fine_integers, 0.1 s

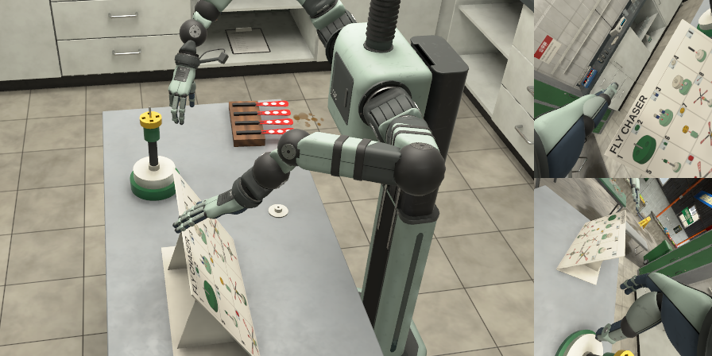R 479 -169 306, -1 -1 -100, 49 87 -1, 71, tips 13 -3 105, 20 81 105, 5 81 105, -8 34 55. L 465 318 321, 1 0 -100, -96 27 -1, 25, tips 47 -87 62, 23 -120 82, 3 -129 85, -15 -122 82. Base. Camera 630 1375 1292, -19 -77 -61, -98 21 4
47915,-16852,30640,-8032,-30331,142,7129,1306,-274,10450,1982,8117,10542,539,8114,10522,-823,3401,5527,46454,31788,32109,-18973,24940,-110,2476,4685,-8730,6231,2271,-12021,8156,339,-12911,8527,-1512,-12192,8191,0,0,0

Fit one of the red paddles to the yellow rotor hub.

48321,-17190,30389,-8032,-30300,115,7136,1312,-269,10453,1978,8160,10535,535,8134,10522,-826,3400,5537,46835,31470,32023,-18975,24948,-50,2454,4696,-8724,6233,2274,-12008,8171,322,-12891,8522,-1510,-12102,8237,-1308,1268,-5
